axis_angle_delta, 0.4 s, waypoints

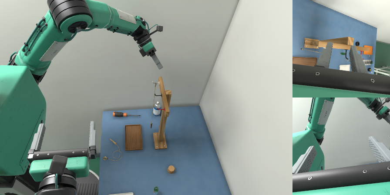R 367 -111 1553, -15 99 -7, 99 14 -9, 110. L 634 357 1374, 56 -41 -72, 2 -86 51, 36. Camera 550 -372 1983, 3 65 -76, 100 0 4

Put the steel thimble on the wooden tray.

right position: 0.0 0.0 0.0; rotation: -0.36 -0.85 -0.39 0.1
left position: -5.1 0.2 -6.1; rotation: 0.82 -0.17 0.54 13.2
